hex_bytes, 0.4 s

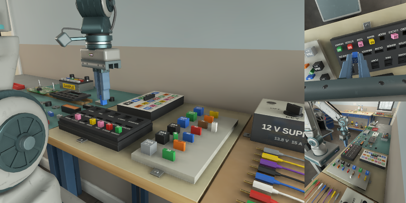R -132 142 539, 1 100 1, -73 0 68, 11. Base. Camera 275, 0 29 96, 100 0 0

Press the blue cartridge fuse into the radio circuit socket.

8ADAF38578087FFDCAFFF800800800
